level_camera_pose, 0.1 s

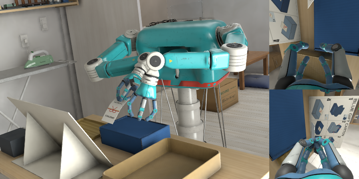R -104 402 1376, -59 56 -58, -77 -59 22, 0, tips 0 -5 124, 7 0 123, 0 7 122, -7 0 123. L -32 431 1231, -37 92 -11, 2 13 99, 44, tips 0 29 123, 29 0 124, 0 -29 123, -29 0 123. Base. Camera 584, -3 26 97, 99 12 0
R474601594441556442423441522000t500500500i500500500m500500500r500500500 L492608558463592489502513599044t500500500i500500500m500500500r500500500 B500500500

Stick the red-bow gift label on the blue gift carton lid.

R482601588440554441423440523000t500516490i480500487m501484490r519500487
